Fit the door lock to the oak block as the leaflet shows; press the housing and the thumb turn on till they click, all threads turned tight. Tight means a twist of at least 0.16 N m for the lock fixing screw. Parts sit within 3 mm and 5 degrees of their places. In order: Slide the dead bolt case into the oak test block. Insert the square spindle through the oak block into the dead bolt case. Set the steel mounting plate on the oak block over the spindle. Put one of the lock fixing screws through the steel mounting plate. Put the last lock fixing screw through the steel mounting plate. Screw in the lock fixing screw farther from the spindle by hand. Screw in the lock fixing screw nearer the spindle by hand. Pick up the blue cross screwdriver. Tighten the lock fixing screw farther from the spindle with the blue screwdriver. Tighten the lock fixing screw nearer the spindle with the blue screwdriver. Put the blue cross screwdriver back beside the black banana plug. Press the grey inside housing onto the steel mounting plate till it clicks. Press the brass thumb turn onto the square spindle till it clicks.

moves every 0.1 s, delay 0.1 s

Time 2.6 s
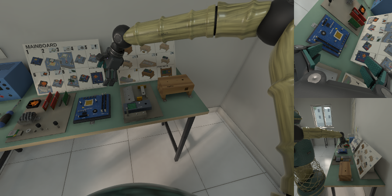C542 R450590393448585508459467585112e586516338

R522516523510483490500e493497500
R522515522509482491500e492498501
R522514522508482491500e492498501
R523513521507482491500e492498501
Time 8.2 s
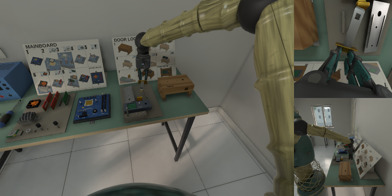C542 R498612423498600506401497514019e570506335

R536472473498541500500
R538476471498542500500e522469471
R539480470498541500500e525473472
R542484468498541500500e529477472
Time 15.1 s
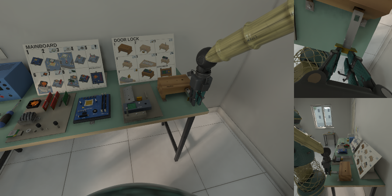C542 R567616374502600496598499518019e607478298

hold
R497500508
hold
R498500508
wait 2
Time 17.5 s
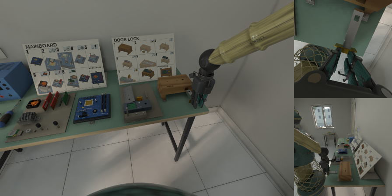C542 R568616369502600497598499518019e608476293

R499496508
R499497508500499500500
R498498508
R499499507
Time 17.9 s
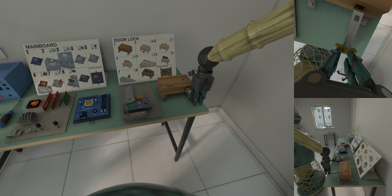C542 R567614373502600496598499520019e608477295

R499499506
R498499505
R498499504
R499499503
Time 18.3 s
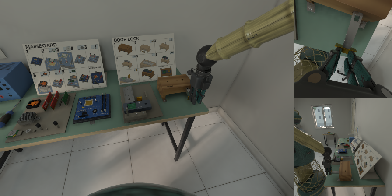C542 R567615375502600495598499520019e608479297

hold
hold
hold
R499499503
R498499506
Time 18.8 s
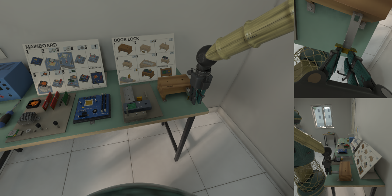C542 R567615375502600495598499520019e608479297

R496499515
R495500521
R494499524e493508514
R494499525e492509515
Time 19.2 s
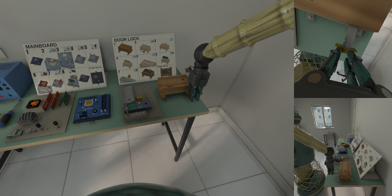C542 R565615382502600495598499520019e607481300

R494499525e493508514
R495498522e493507512
R496498516501500500500e495505508
R497498511e496504505
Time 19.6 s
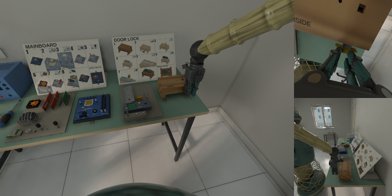C542 R563615391502600496598499520019e604485306

R498498506e498501503
R499497503e499500501
Re500499500
hold
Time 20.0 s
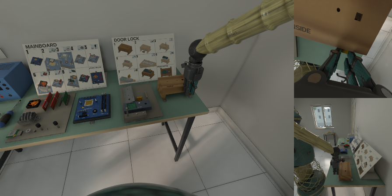C542 R563615393502600496598499520019e603486308

hold
hold
R499498501500500500517
hold
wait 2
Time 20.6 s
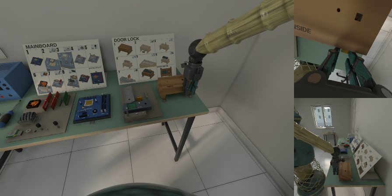C542 R563615393502600495598499521035e603486309

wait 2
R500499500
R500498499
R499494496501500500500
R497490492502500501500
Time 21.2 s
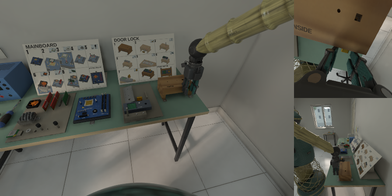C542 R563614393502600496598499521036e603486308

R490488486504500501500
R481488481507500501500e492480480
R469490477509500502500e483475478
R462493476509500502500e480477481
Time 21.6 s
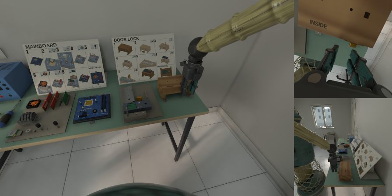C542 R557609387500600504598499521036e602480302

R474497484506500501500e497492490
R491499495e519508499
Re532517504
Re534520506
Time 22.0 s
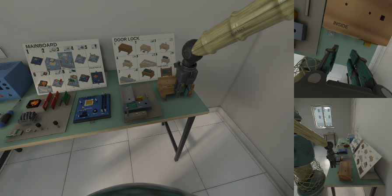C542 R548608382499599511598499521036e601475297

Re533522506
Re531523505
Re531524505
R500500500e530526506
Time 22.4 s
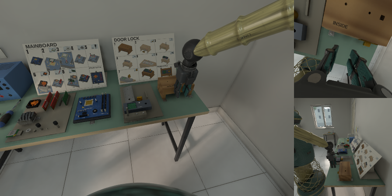C542 R548608382499599511598499520036e614484299

Re529527506
Re528528506
R499500500e527529506
R497500499501499501494e524529506
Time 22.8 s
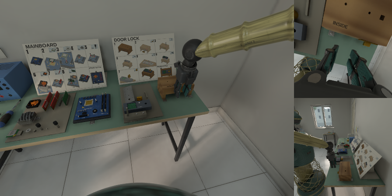C542 R548608382499599511598499520036e627496302

R481499490504499501500e509512503
R463497479507500502500
R452496473509500502500
R450496472509500502500
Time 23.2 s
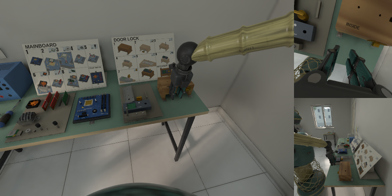C542 R538607376497598518598500521030e630501304

R453497473509500502500
R454497474508500502500
R454496474508499502500
R453496473509499502500
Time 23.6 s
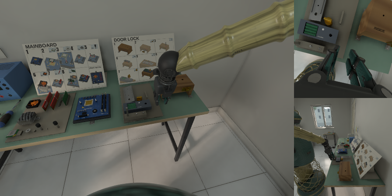C542 R517606365494595531598499521030e616490305

R453497473509500503500
R452497473509500503500e455481503
R453497474510499503500
R455497475510499503500
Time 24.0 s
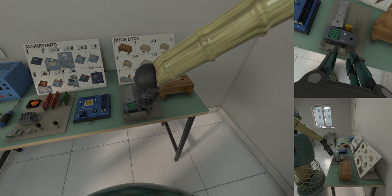C542 R497604353491590544598499521030e597480305

R464497479509500503500
R473497485508500502500
R485499492505499502500
R494500497502499501500
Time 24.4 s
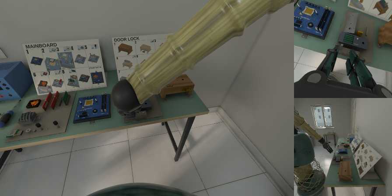C542 R482603345488583555598500522030e578474305

R499500499
hold
hold
hold
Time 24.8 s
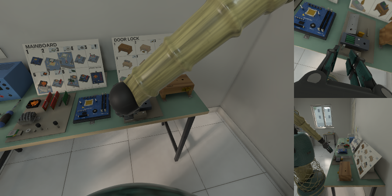C542 R481603345487582556598500522030e577474305

hold
hold
hold
R499501502
R499504504
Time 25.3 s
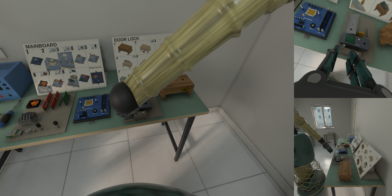C542 R481603345487582555597500522030e577474305

R497510507
R496516511501500500500
R496517512
R497515511
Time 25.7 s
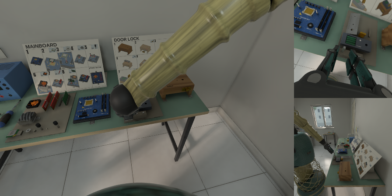C542 R480608349487582556597500522030e575477309

R498511508
R498509506
R499506504
R499503502
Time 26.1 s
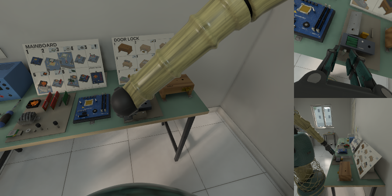C542 R479613352487582556598500522030e572481314

hold
R500500500
R500500500500500500470
hold
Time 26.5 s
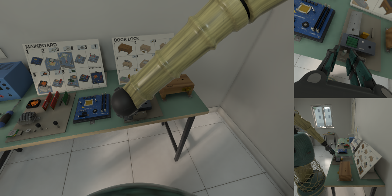C542 R479613352487582556597500522030e572482315

hold
hold
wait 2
R500499500
R500498500
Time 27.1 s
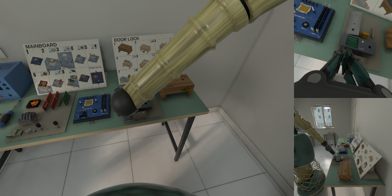C542 R479613352487582556597500522007e572482315

R500493500
R500486500
R500479500
R502474501
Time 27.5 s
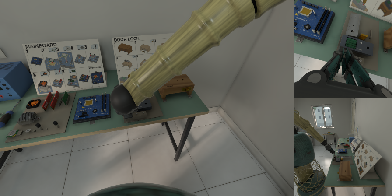C542 R479609352487582556597500522007e573480313

R508473505
R515474509
R526477516
R536481522
